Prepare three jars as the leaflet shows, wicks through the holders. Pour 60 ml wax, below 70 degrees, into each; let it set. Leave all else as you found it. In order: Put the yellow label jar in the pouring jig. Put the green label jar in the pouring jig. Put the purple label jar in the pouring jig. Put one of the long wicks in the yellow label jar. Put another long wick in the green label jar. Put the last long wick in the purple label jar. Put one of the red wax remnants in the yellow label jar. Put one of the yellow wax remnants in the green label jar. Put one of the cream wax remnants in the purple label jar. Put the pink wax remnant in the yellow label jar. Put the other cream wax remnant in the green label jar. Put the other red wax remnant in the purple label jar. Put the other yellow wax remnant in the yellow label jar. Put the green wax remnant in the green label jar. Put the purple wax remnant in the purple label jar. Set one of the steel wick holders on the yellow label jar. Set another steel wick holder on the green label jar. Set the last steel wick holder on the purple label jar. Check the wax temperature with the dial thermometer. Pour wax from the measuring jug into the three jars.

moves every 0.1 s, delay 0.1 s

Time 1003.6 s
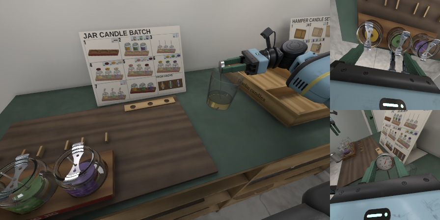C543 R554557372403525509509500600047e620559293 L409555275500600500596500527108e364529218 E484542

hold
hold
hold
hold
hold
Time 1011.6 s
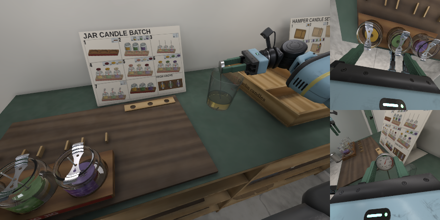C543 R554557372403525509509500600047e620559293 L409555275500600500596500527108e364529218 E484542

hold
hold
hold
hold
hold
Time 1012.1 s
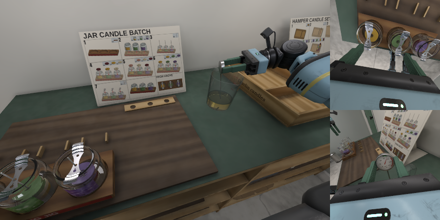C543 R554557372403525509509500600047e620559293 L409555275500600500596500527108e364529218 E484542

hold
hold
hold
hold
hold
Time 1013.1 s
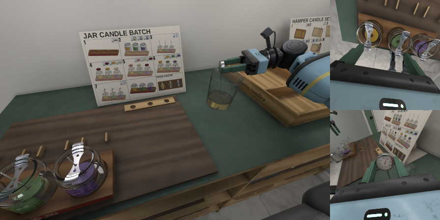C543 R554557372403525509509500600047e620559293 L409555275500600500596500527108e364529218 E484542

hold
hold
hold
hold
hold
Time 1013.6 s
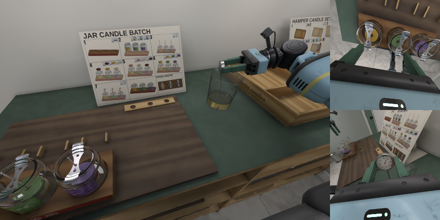C543 R554557372403525509509500600047e620559293 L409555275500600500596500527108e364529218 E484542

hold
hold
hold
hold
hold
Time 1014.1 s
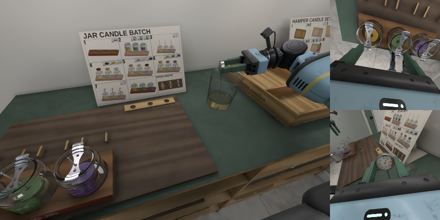C543 R554557372403525509509500600047e620559293 L409555275500600500596500527108e364529218 E484542

hold
hold
hold
hold
hold
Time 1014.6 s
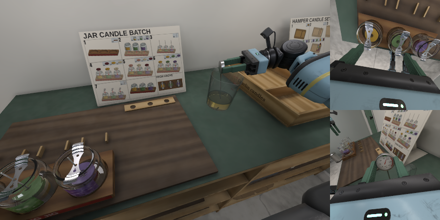C543 R554557372403525509509500600047e620559293 L409555275500600500596500527108e364529218 E484542

hold
hold
hold
hold
hold
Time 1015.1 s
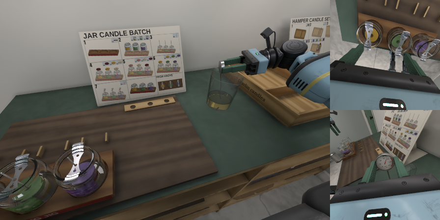C543 R554557372403525509509500600047e620559293 L409555275500600500596500527108e364529218 E484542

hold
hold
hold
hold
hold
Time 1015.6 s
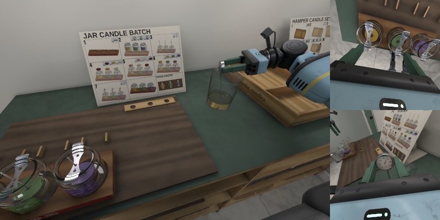C543 R554557372403525509509500600047e620559293 L409555275500600500596500527108e364529218 E484542

hold
hold
hold
hold
hold
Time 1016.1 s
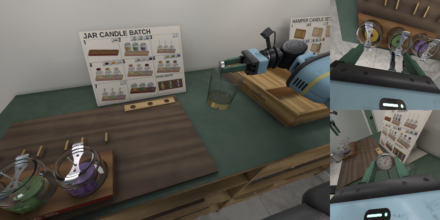C543 R554557372403525509509500600047e620559293 L409555275500600500596500527108e364529218 E484542

hold
hold
hold
hold
hold
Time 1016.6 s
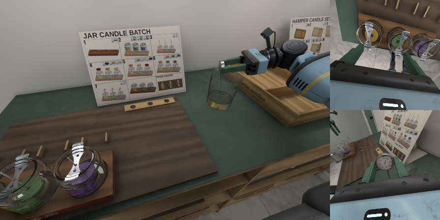C543 R554557372403525509509500600047e620559293 L409555275500600500596500527108e364529218 E484542

hold
hold
hold
hold
hold
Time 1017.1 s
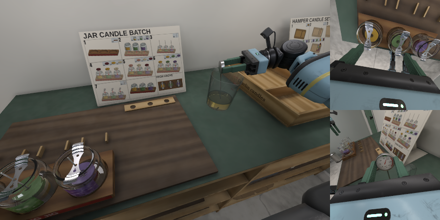C543 R554557372403525509509500600047e620559293 L409555275500600500596500527108e364529218 E484542

hold
hold
hold
hold
hold
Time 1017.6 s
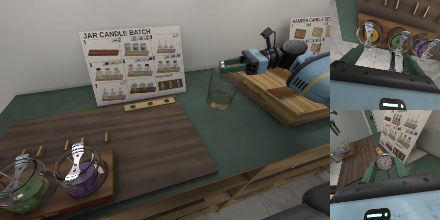C543 R554557372403525509509500600047e620559293 L409555275500600500596500527108e364529218 E484542

hold
hold
hold
hold
hold
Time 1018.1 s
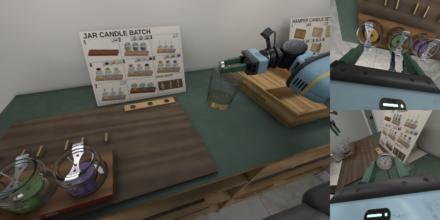C543 R554557372403525509509500600047e620559293 L409555275500600500596500527108e364529218 E484542

hold
hold
hold
hold
hold
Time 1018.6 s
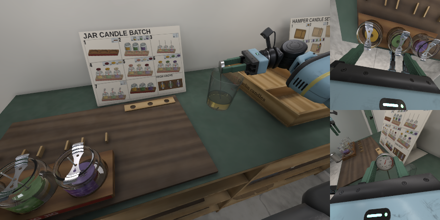C543 R554557372403525509509500600047e620559293 L409555275500600500596500527108e364529218 E484542

hold
hold
hold
hold
hold
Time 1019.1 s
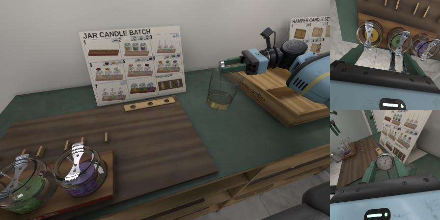C543 R554557372403525509509500600047e620559293 L409555275500600500596500527108e364529218 E484542

hold
hold
hold
hold
hold
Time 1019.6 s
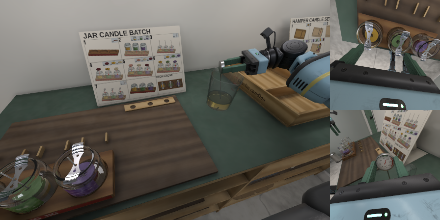C543 R554557372403525509509500600047e620559293 L409555275500600500596500527108e364529218 E484542

hold
hold
hold
hold
hold
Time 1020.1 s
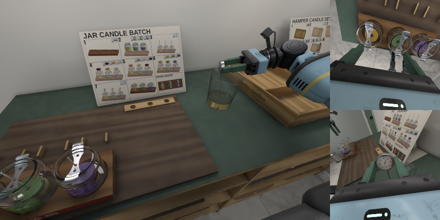C543 R554557372403525509509500600047e620559293 L409555275500600500596500527108e364529218 E484542

hold
hold
hold
hold
hold
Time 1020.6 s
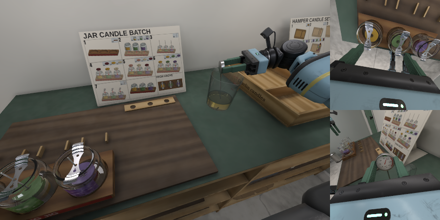C543 R554557372403525509509500600047e620559293 L409555275500600500596500527108e364529218 E484542

hold
hold
hold
hold
hold
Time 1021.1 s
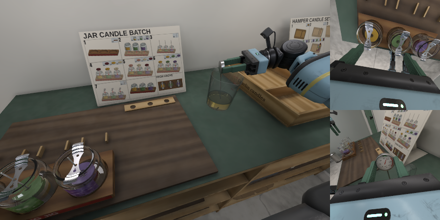C543 R554557372403525509509500600047e620559293 L409555275500600500596500527108e364529218 E484542

hold
hold
hold
hold
hold
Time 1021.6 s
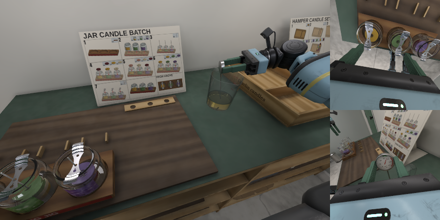C543 R554557372403525509509500600047e620559293 L409555275500600500596500527108e364529218 E484542

hold
hold
hold
hold
hold
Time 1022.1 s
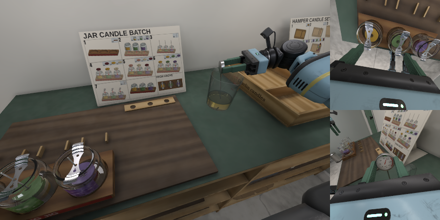C543 R554557372403525509509500600047e620559293 L409555275500600500596500527108e364529218 E484542

hold
hold
hold
hold
hold
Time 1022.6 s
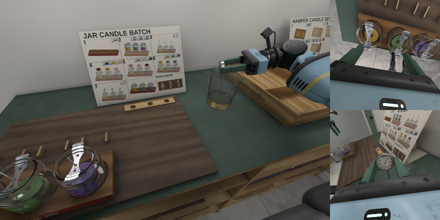C543 R554557372403525509509500600047e620559293 L409555275500600500596500527108e364529218 E484542

hold
hold
hold
hold
hold
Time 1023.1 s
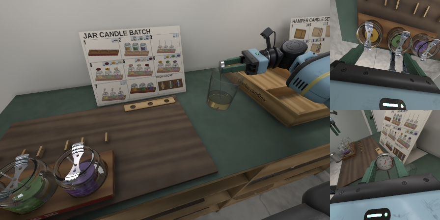C543 R554557372403525509509500600047e620559293 L409555275500600500596500527108e364529218 E484542

hold
hold
hold
hold
hold
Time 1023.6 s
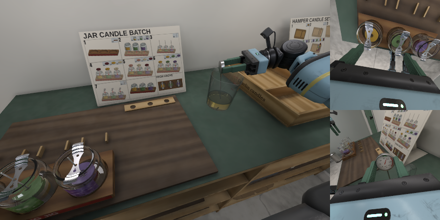C543 R554557372403525509509500600047e620559293 L409555275500600500596500527108e364529218 E484542

hold
hold
hold
hold
hold
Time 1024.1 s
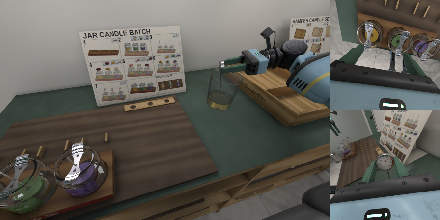C543 R554557372403525509509500600047e620559293 L409555275500600500596500527108e364529218 E484542

hold
hold
hold
hold
hold
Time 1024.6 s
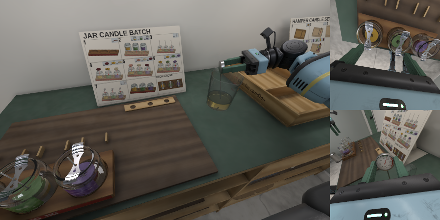C543 R554557372403525509509500600047e620559293 L409555275500600500596500527108e364529218 E484542

hold
hold
hold
hold
hold
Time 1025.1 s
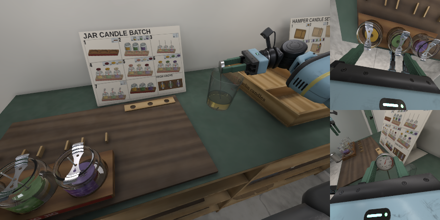C543 R554557372403525509509500600047e620559293 L409555275500600500596500527108e364529218 E484542

hold
hold
hold
hold
hold
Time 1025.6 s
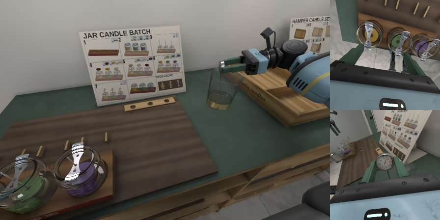C543 R554557372403525509509500600047e620559293 L409555275500600500596500527108e364529218 E484542

hold
hold
hold
hold
hold
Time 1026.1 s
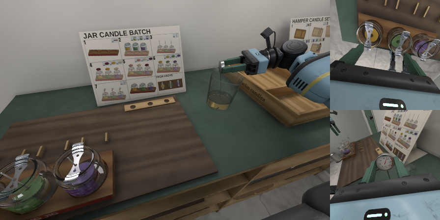C543 R554557372403525509509500600047e620559293 L409555275500600500596500527108e364529218 E484542

hold
hold
hold
hold
hold
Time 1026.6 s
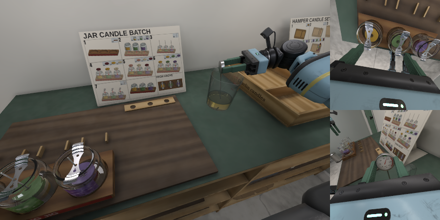C543 R554557372403525509509500600047e620559293 L409555275500600500596500527108e364529218 E484542

hold
hold
hold
hold
hold
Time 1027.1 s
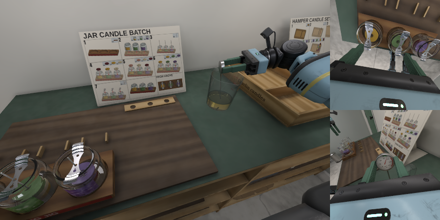C543 R554557372403525509509500600047e620559293 L409555275500600500596500527108e364529218 E484542

hold
hold
hold
hold
hold
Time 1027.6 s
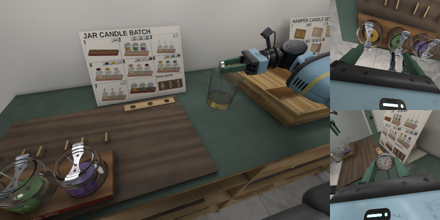C543 R554557372403525509509500600047e620559293 L409555275500600500596500527108e364529218 E484542

hold
hold
hold
hold
hold
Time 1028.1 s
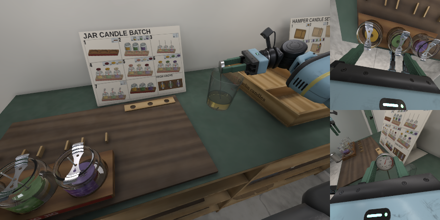C543 R554557372403525509509500600047e620559293 L409555275500600500596500527108e364529218 E484542

hold
hold
hold
hold
hold
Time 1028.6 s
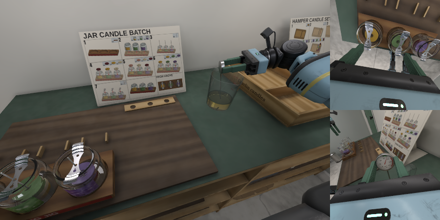C543 R554557372403525509509500600047e620559293 L409555275500600500596500527108e364529218 E484542

hold
hold
hold
hold
hold
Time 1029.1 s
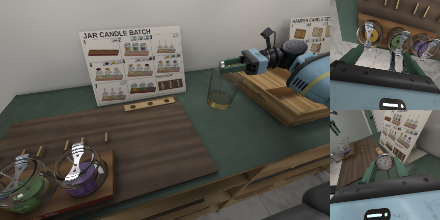C543 R554557372403525509509500600047e620559293 L409555275500600500596500527108e364529218 E484542

hold
hold
hold
hold
hold
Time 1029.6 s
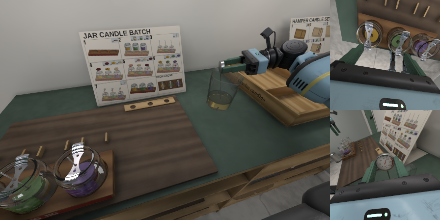C543 R554557372403525509509500600047e620559293 L409555275500600500596500527108e364529218 E484542

hold
hold
hold
hold
hold
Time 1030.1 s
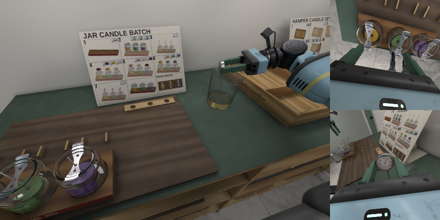C543 R554557372403525509509500600047e620559293 L409555275500600500596500527108e364529218 E484542

hold
hold
hold
hold
hold
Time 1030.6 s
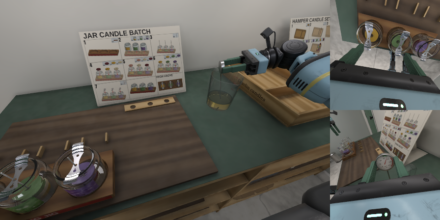C543 R554557372403525509509500600047e620559293 L409555275500600500596500527108e364529218 E484542

hold
hold
hold
hold
hold
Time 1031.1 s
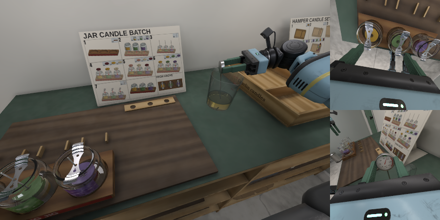C543 R554557372403525509509500600047e620559293 L409555275500600500596500527108e364529218 E484542

hold
hold
hold
hold
hold
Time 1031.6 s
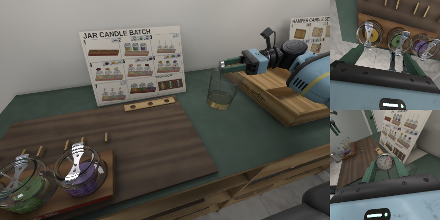C543 R554557372403525509509500600047e620559293 L409555275500600500596500527108e364529218 E484542

hold
hold
hold
hold
hold
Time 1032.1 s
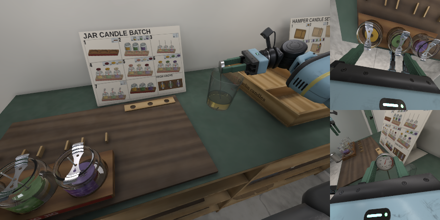C543 R554557372403525509509500600047e620559293 L409555275500600500596500527108e364529218 E484542

hold
hold
hold
hold
hold
